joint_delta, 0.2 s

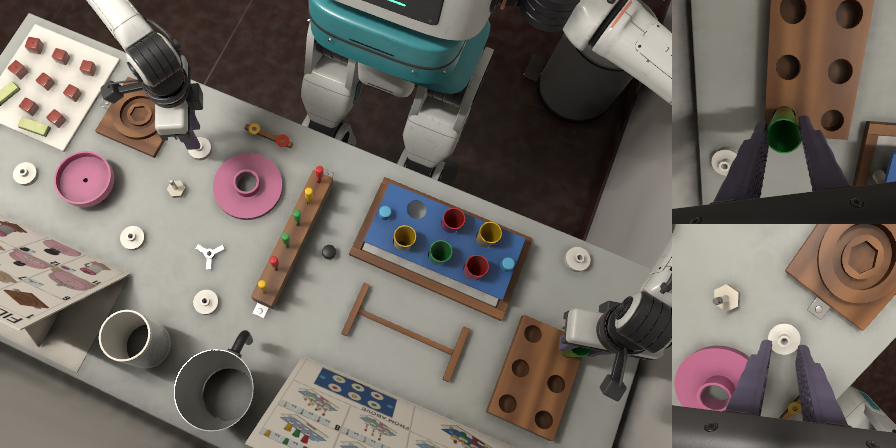R joints 101 62 -112 126 -93 77 -55, 361 -256 72, 0 0 -100, -89 -46 0, 28. L joints 86 75 -93 85 89 -84 22, 445 505 76, 0 0 -100, 21 -98 0, 34. Torso joints 370. Base. Camera 718 198 1185, -26 -12 -96, -40 92 -1

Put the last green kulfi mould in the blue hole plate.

R500500500500500500500500 L529505524509503448504466 B500500500
